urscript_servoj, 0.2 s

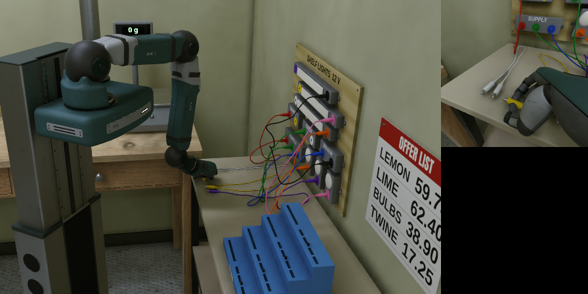R joints -74 86 106 -62 51, 161 469 0, -34 49 -80, 82 58 0, 1, tips 18 34 106, 19 55 108, 7 45 63. Torso joints 901. Base. Camera 879 -1002 854, -37 83 -41, 91 41 2
servoj([-1.2843, 1.4930, 1.8517, -1.0754, 0.8901])
rq_move(253)
set_thumb([0.018, 0.034, 0.106])
set_index([0.019, 0.055, 0.108])
set_middle([0.007, 0.045, 0.063])
set_torso([0.901])
set_base([0.000, 0.000, 0.0000])

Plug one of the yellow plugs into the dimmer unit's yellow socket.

servoj([-1.2804, 1.5539, 1.8219, -1.1873, 0.9977])
rq_move(255)
set_thumb([0.018, 0.042, 0.103])
set_index([0.021, 0.046, 0.103])
